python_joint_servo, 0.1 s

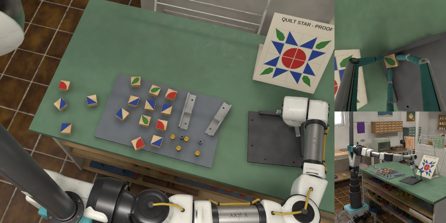R joints 79 80 -83 79 -109 64 45, 578 -640 38, 32 -28 -91, -68 60 -42, 44, tips 0 -29 200, 25 14 200, -25 13 200. Torso joints 324. Base. Camera -72 -283 1333, 39 10 -91, 25 -97 0
arm.servo_j([1.375, 1.397, -1.440, 1.371, -1.898, 1.120, 0.787])
arm.gripper.move(0.044)
arm.move_thumb(0.000, -0.029, 0.200)
arm.move_index(0.025, 0.014, 0.200)
arm.move_middle(-0.025, 0.013, 0.200)
torso.move(0.324)
base.move(0.000, 0.000, 0.000)

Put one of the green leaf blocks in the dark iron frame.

arm.servo_j([1.411, 1.420, -1.412, 1.424, -1.896, 1.198, 0.793])
arm.gripper.move(0.054)
arm.move_thumb(0.000, -0.034, 0.200)
arm.move_index(0.030, 0.017, 0.200)
arm.move_middle(-0.030, 0.016, 0.200)
